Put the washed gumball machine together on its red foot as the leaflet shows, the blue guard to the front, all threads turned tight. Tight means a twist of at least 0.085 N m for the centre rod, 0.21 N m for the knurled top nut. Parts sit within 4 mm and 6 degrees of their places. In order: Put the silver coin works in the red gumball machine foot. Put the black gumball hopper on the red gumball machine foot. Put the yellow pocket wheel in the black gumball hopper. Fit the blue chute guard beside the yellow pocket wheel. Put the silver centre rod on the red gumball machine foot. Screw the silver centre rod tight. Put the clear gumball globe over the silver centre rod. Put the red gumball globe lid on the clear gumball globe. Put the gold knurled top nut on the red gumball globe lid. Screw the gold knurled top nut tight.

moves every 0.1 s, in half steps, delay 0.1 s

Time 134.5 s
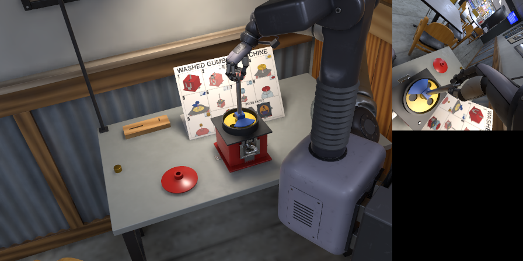C538 R517662516501600500405501468008t512528604i520548605m505551605r491534553e585614474

R495498497501640502500r500500498
R496498495501640502500r500500498
R498496497501636502500
R500496497501634502500r500500498
R500496497501632502500
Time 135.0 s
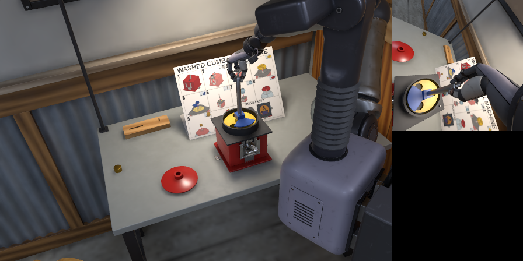C538 R516662516501600500422501563008t512528604i519547605m505550605r491534551e590595459

R500496497501634502500
R500498497503636500500r500501498
R500498497503638500500
R500498497502640499500e324552437
R498498497500640500500
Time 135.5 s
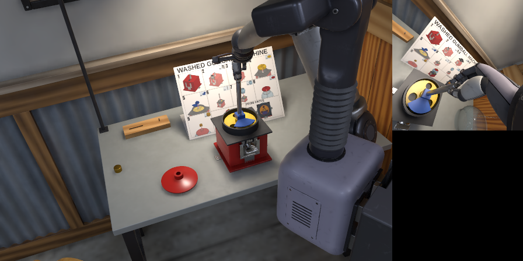C538 R516662516500600500509500600008t513528604i520548605m505550605r491535548e546581434

R498498497500640500500r500501499e406568516
R499498496500640500500e441568548
R499498496500642500500
R501498494500642500500
R501498494500642500500
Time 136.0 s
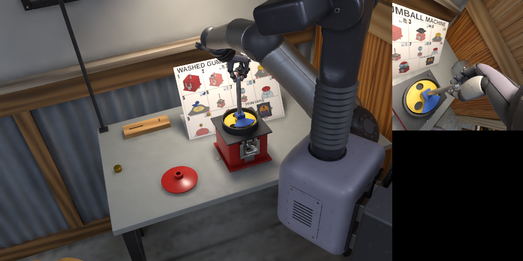C538 R516662517499600500590501544008t513528604i519548605m505550605r491536547e526595437

R501498494500640500500
R501498494499620498500
R499498493499592498500
R499498493499556498500
hold
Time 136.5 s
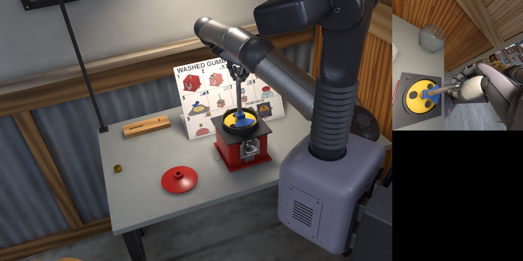C538 R517662517500600500591500459008t513528604i519548605m505549605r491536547e525613456

hold
hold
Rt499512496
hold
R499498496500500500500
hold
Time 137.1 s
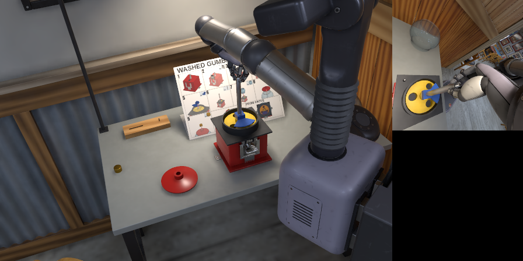C538 R517663517500600500588500453008t513528604i519548605m505549605r491536547e527615459

hold
hold
R498498494500494500500t500509497i499495498m500495497
R498498494501486502500t500503499i500498499m500498499
R498496494501466502500t500499500i500501500m500501500
R496496495501444502500t500498500i500502500m500502500
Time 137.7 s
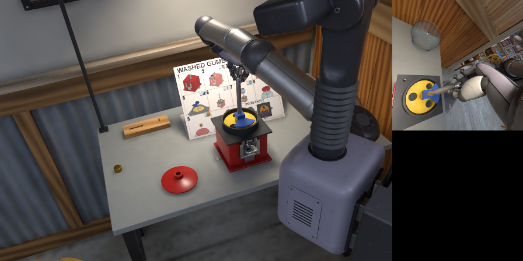C538 R517663517500600500589500455009t513527604i520548605m505550605r491536547e526615459

R496496495500408500500t499497500i500503500m500504500
R496496495500378500500t500496500i500504500m500505500
R499496496502358499500t500497500i500506500m500505500r500499504
R501496494502350499500i500506500
R502496496502348499500i500503500r500499504e543406415
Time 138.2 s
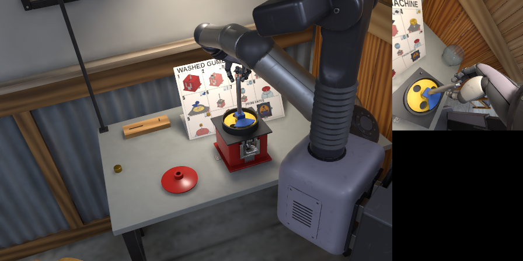C538 R516663516499600500596501527020t513523604i520555605m505555605r491536549e523602444

R502496496500348497500m501500500r500499504
R499496496502350499500i500499500r500499504
R499498496502350499500
R499498496501352502500r500499502e660440539
R499498496501352502500
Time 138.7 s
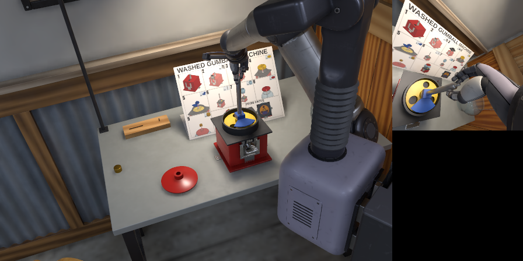C538 R516662516500600499520500598021t513522604i520556605m505556605r491534555e537584432

R498498497501360502500
R499498498501366502500
R499498498501372502500
R500498500501372502500
R500500500500370500500
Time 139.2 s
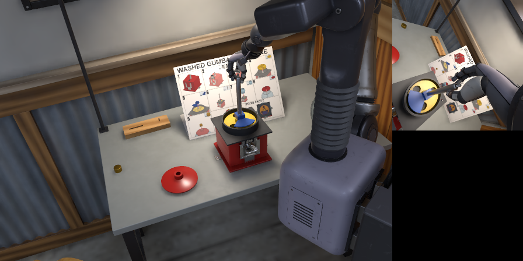C538 R516662515500600500429501570021t513522604i520556605m506556605r491533555e580586452

R503502500500364500500
R503502500500368500500
R503500500501392502500
R500498497500424503500
R499498496501460502500
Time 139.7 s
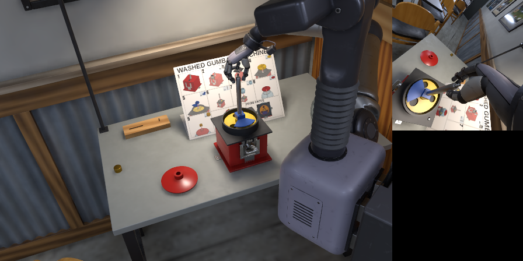C538 R516663516501600500401501488021t513522604i520556605m506556605r491533555e594613471

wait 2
R500498497
R500498497500500500500
Rt500502500i500497500m500498500
Rt500505500i500495500m500495500
R499498498500504500500i500495500
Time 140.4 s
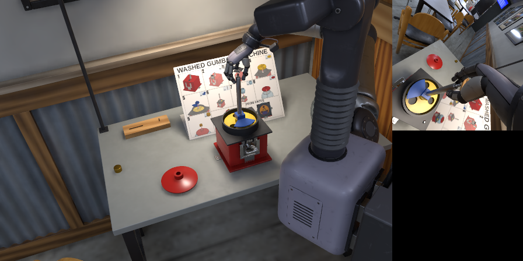C538 R516662516500600500403500477021t513523604i520556605m506556605r491533555e591615472

R499498498500506500500t500504500i500495500m500495500
R499498498500510500500t500504500i500495500m500495500
R500498497500524500500t500499500i500495500m499500500
R500500497500542500500i500494500m500501500
R499500496500574500500t500504499i500498499m500497499
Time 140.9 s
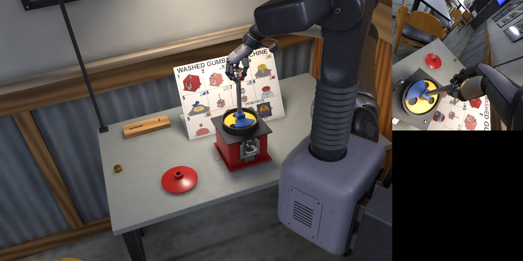C538 R516662516500600500402500482011t513526605i520549606m506551606r491533555e592615472

R498500497502606499500t501509498i499496498m500494498r500501499
R498498497500626500500t501513496i498496497m500492497r500500497
R498496497501632502500t501513496i498495498
R499496498500630503500t501514496m499492497r500500498
R499496498501628502500m499491496r500500498
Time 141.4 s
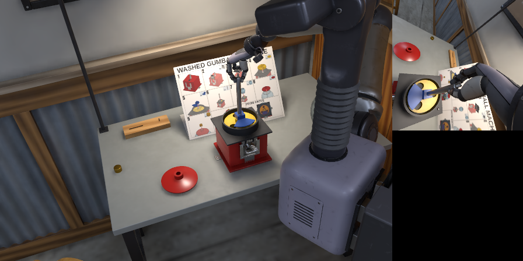C538 R516663516501600500414501551008t512528604i520546605m506551606r491534553e593599461

R499496498501628502500i499494498r500500498
R500496500501634502500r500500498
R500496500501638502500r500500498
R500496497500642500500
R500496497502644499500r500501498e349556463
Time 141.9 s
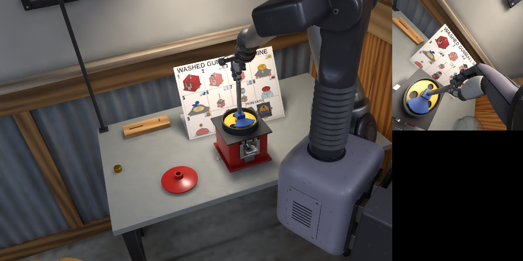C538 R516663516500600500492500600008t513529604i520547605m505551606r491534550e551580437

R500498497500644500500
R501498494500644500500
R501498494500642500500t500513495r500501499
R499498493500632500500
R499498493500604500500
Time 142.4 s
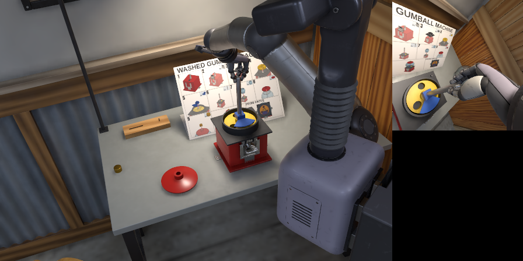C538 R516663517499600500582500557008t513528605i520546605m505551606r491535548e526594436

R501496492500572500500
R501496492500538500500
Rt500511496i499496498r500501499
Rt500513496i499495498
hold
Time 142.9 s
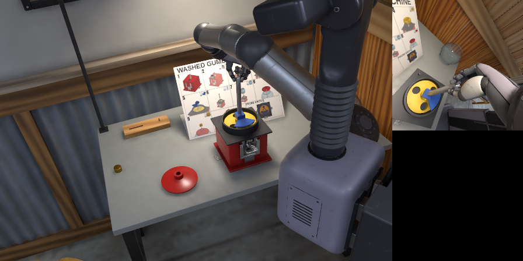C538 R516663517500600501600500509008t513529604i520547605m505551606r491536548e523603445

hold
R499496493499496498500t500508498i499497499m500494498
R500494490499492498500t500501500i500499500m500499500
R500494490497484500500t500499500i500501500m500501500
R500492490498476501500t500497500i500502500m500502500
R500494490498460501500t499496499i500503499m500503499
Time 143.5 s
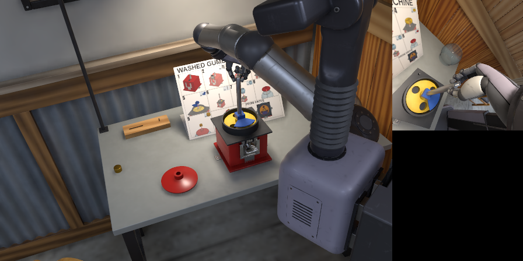C538 R516662516500600500599500513011t513527605i521549606m506552606r491536547e522603444

R499496493500442500500t500495499i500506499m500505499r500499501
R501498494500424500500t500497500i499506499m500503499r500499504e520450454
R499498496500410500500i499505500
R499498496500404500500i499502500r500499504
R499496496500404500500r500499504
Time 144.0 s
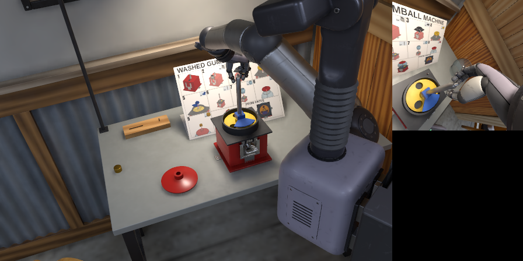C538 R516662516500600499582501557021t513523604i521557605m506556605r491535550e525595437

R499496496500416500500r500499504
R500498497500432500500i500499500r500499504
R500498497500458500500
hold
hold
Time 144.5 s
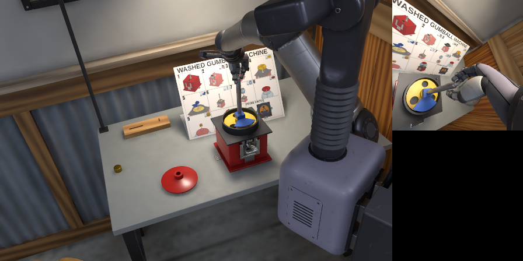C538 R516662515500600499543501590021t513523604i520556605m506556605r491534555e534586432

hold
R500500500t500504500i500497500m500496500
R503500500501502502500t500505500i500496500m500495500
R504502502503504500500i500496500
Rt500504500i500496500m500501500
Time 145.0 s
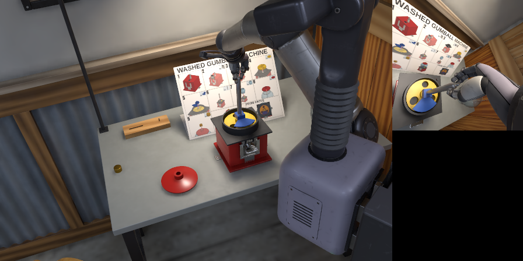C538 R516662516500600499543501591015t513526605i520553605m506553605r491534556e534585432

R502500499503504500500t500504500i500496500m500502500
R499498498500506500500t499500500i500499500m499500500
R502500499500508500500t500507498i499498499m500495499r500500499
R500500500500512500500t501513495i498495498m500492497r500500497
R500498497500518500500t502517493i498492497m500491496
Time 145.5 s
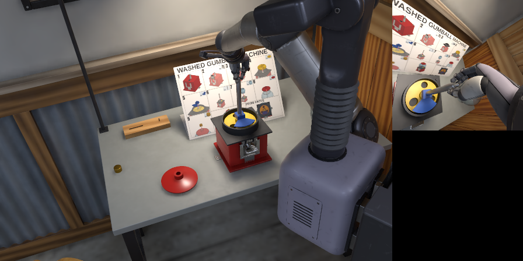C538 R517662516500600500546500589011t513528605i520551605m505551605r491534555e533586432

R500498497500528500500t502518493
R502498499500542500500t502515495m499494498r500500498
R502498499500556500500r500500498e471528515
R502498499500564500500t503515495r500500498
R500498497500566500500t505517493i498492497m500493497r500500498
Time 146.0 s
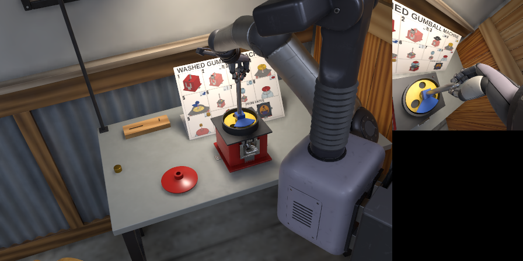C538 R516662516500600500568500573008t511530604i520550605m505550605r491534551e529590433

R503498498500566500500t505515495i499493498m500494498r500501498
R502498496500566500500t506517493i498493497m500493497r500501498
R502498496500568500500t507519492i498491497m500492496r500501498
R502498496500568500500t508521490i498490496m500491495r500501498
R503498498500568500500t507514495i499492498m500495498
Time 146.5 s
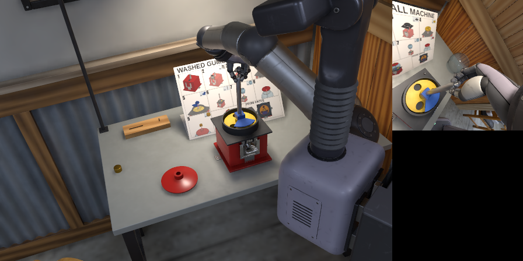C538 R516662516500600500595500533007t510530604i520551605m505549604r491535549e523598439

R503498498500566500500t508516494i498491497m499494497
R502496499500556500500t509518492i497490496m499494497r500501499
R502498499500544500500t509521491i497488495
R503496500501528502500t510520491m500497499
Rm500499500
